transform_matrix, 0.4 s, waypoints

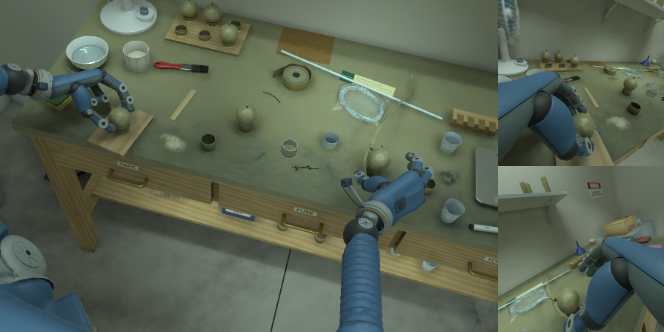R 1001 172 111, 43 71 -56, 90 -34 26, 121, tips 27 1 198, 42 148 200, 11 148 200, -18 64 106. L 425 737 65, 41 -53 -74, -84 -55 -7, 60, tips 27 -28 198, 42 -114 199, 11 -115 200, -19 -68 90. Camera 180 -322 1246, 34 48 -80, 86 -50 7
right matrix: 0.005 0.903 0.430 1.001 0.616 -0.342 0.710 0.172 0.788 0.261 -0.558 0.111; gripper: 0.121; thumb: 0.027 0.001 0.198; index: 0.042 0.148 0.200; middle: 0.011 0.148 0.200; ring: -0.018 0.064 0.106
left matrix: 0.366 -0.835 0.411 0.425 -0.648 -0.546 -0.531 0.737 0.668 -0.072 -0.741 0.065; gripper: 0.060; thumb: 0.027 -0.028 0.198; index: 0.042 -0.114 0.199; middle: 0.011 -0.115 0.200; ring: -0.019 -0.068 0.090

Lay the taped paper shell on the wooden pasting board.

right gripper: 0.122; index: 0.042 0.149 0.200; middle: 0.011 0.149 0.200
left matrix: 0.366 -0.835 0.411 0.424 -0.648 -0.545 -0.532 0.738 0.668 -0.072 -0.740 0.052; gripper: 0.045; thumb: 0.029 -0.040 0.196; index: 0.041 -0.109 0.199; middle: 0.011 -0.110 0.198; ring: -0.019 -0.069 0.090
